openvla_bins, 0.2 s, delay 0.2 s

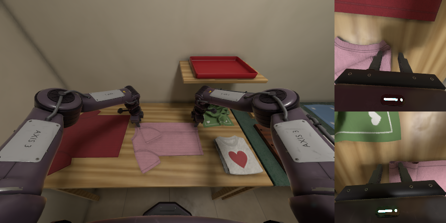R 199 79 793, 0 62 78, 0 78 -62, 40. L -200 80 792, 0 63 78, 0 -78 63, 40. Base. Head 0 45. Camera 643, 0 -70 -71

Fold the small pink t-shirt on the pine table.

128 123 127 133 128 128 94 127 123 127 132 128 128 93 128 128 128 128 128
